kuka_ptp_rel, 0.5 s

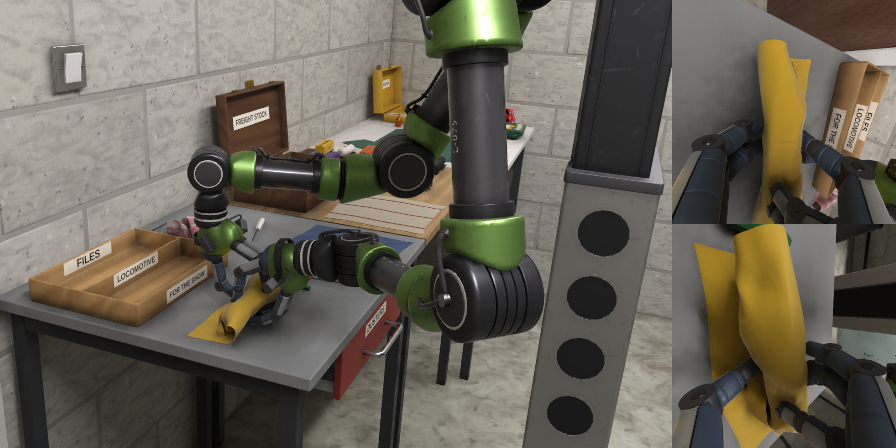R joints -28 21 73 0 -95 -152, 443 21 840, -66 0 -75, -75 0 66, 43, tips 0 -31 145, 12 30 146, -12 29 146. L joints -45 -24 106 -84 -46 -88, 433 74 836, 65 1 -76, 76 1 65, 24, tips 0 19 145, 12 -23 147, -12 -22 147. Torso joints 663. Base. Camera -102 1063 1381, 34 -88 -33, -93 -37 5

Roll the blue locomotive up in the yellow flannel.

R: PTP_REL {A1 0.06, A2 0.10, A3 -0.10, A4 0.00, A5 0.00, A6 -0.06}
R: GRIP(58.7)
R: SET_thumb({thumb_x 0.0, thumb_y -8.9, thumb_z 0.5})
R: SET_index({index_x 0.0, index_y 7.4, index_z 0.3})
R: SET_middle({middle_x 0.0, middle_y 7.3, middle_z 0.3})
L: GRIP(9.5)
